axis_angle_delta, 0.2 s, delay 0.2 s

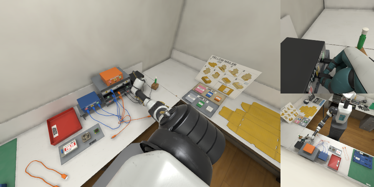R 515 -622 100, 60 -16 -78, -25 -97 1, 0, tips 16 37 124, 16 58 125, 7 45 63, -10 43 56, -22 42 51. Base. Head -50 48. Camera 41 -66 748, 43 -51 -75, -77 -64 0

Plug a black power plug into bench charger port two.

position: -0.1 0.1 0.1; rotation: 0.01 -0.14 0.99 0.5; thumb: 0.9 2.3 -1.0; index: 0.5 -2.6 -1.3; middle: 0.0 0.0 0.0; ring: 0.0 0.0 0.0; little: 0.0 0.0 0.0
base: 0.0 0.0 0.0
head: 0.2 0.0
